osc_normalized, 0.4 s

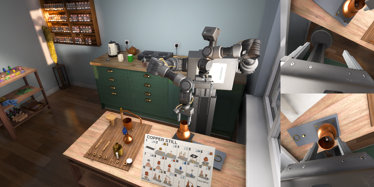R 500 -171 244, 1 0 -100, -40 -92 0, 63. L 311 -62 385, 0 0 -100, 0 -100 0, 110. Base. Camera 1532 -152 1079, -82 -25 -51, -25 96 -7

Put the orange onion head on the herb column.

[0.034, -0.360, 0.172, -0.010, -0.027, 0.001, 0.44, 0.000, 0.000, 0.000, 0.000, 0.000, 0.000, -1.00, 0.000, 0.000, 0.000]
